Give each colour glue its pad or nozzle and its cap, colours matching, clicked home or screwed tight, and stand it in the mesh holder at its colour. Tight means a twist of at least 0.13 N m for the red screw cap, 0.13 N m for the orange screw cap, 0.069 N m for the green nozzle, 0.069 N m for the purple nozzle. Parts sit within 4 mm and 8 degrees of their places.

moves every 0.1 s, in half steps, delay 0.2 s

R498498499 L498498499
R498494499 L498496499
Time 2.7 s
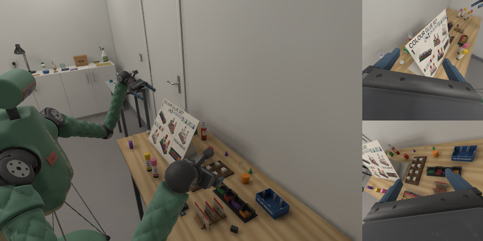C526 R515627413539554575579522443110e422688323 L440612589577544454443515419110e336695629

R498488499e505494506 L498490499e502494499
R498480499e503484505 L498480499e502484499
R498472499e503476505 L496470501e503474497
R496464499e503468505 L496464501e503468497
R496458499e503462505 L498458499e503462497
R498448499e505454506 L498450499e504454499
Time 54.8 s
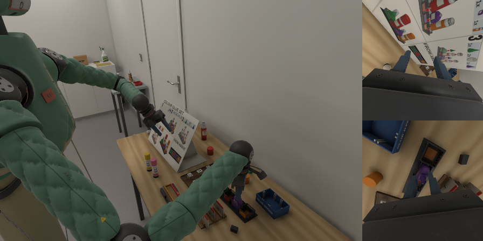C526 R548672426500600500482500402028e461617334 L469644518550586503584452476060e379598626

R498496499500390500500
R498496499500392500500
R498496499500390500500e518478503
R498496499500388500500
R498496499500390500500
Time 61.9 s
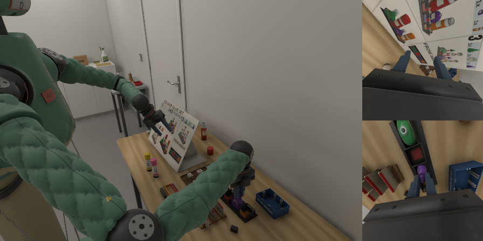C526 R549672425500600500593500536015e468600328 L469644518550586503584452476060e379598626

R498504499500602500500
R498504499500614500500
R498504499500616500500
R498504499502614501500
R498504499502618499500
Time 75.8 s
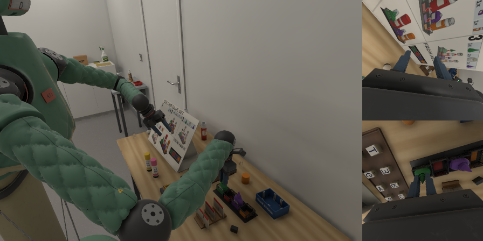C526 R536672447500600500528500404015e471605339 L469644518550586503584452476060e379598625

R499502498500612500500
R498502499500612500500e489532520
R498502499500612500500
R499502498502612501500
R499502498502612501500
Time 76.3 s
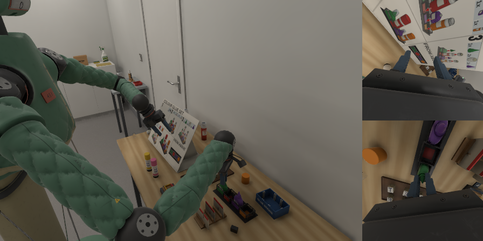C526 R536672447500600500443500418015e468611340 L469644518550586503584452476060e379598626

R499502498500602500500
R498502499500568500500
R499502498500528500500
hold
hold
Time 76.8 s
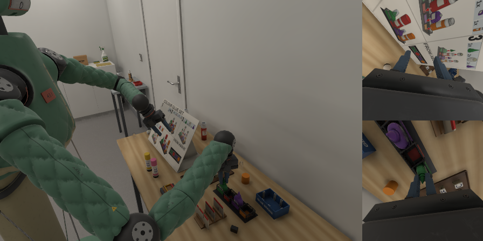C526 R537672447500600500402500482015e463620343 L469644518550586503584452476060e379598625

R499498498
R499496498500500500513
hold
hold
hold
R497496497500494500500
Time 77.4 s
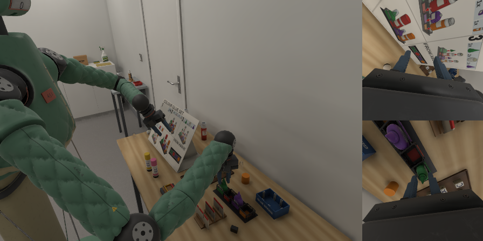C526 R537672447500600500402500482028e463620343 L469644518550586503584452476060e379598625

R499496498500466500500
R498496499501434498500
R501496498501408498500
R496498499500392500500
R498496499500388500500
R499498498500386500500
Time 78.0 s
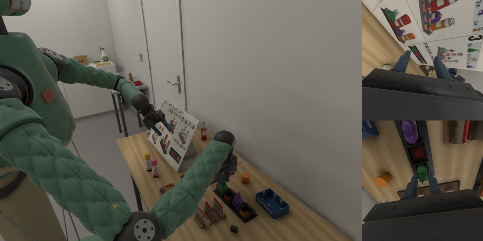C526 R536672447501600500417501444028e465615341 L469644518550586503584452476060e379598626

R499498498500386500500
R498496499502386501500
R498496499500384500500
R499496498501384498500
R499498498501386498500
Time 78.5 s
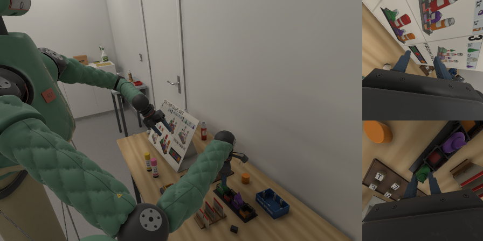C526 R536672447500600501513501401028e471604338 L469644518550586503584452476060e379598626

R499498498500384500500
R498496499500386500500
R498496499500386500500
R498496499500386500500
R499496498500386500500
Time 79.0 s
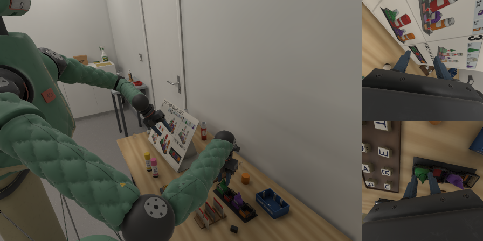C526 R536672447500600500587500450028e474598337 L469644518550586503584452476060e379598626

R499496498500384500500
R499498498500386500500
R498498499500398500500
R498498499500412500472
R498496499500448500500
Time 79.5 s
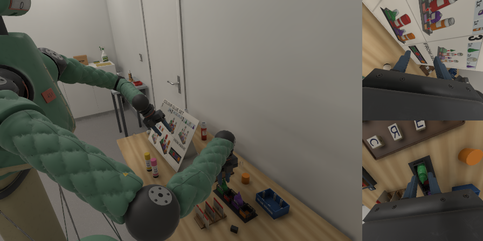C526 R537672447500600500583500556028e478589337 L469644518550586503584452476060e379598626

hold
hold
hold
hold
R499498498500504500500
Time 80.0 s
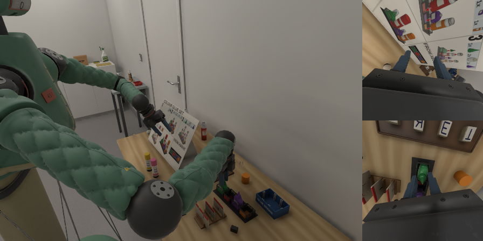C526 R537672447500600500562500579015e479588337 L469644518550586503584452476060e379598626

R499500498500524500500
R499502498500550500500
R499504498500580500500
R499504498500602500500
R499504498502614501500
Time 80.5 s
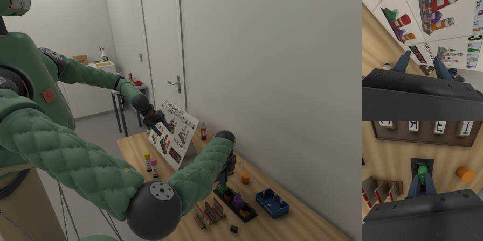C526 R537672447500600500574500568015e478589337 L469644518550586503584452476060e379598626

R496504499502614501500
R497502497500614500500
R496502499499616502500
R498502499499616502500
R498502499500616500500
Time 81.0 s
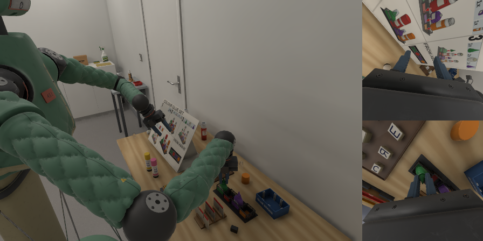C526 R537672447501600501598500479015e475596337 L469644518550586503584452476060e379598626

R496502499502618501500
R496502499502616501500
R498502499502614501500
R498502499501616502500
R498502499501618502500
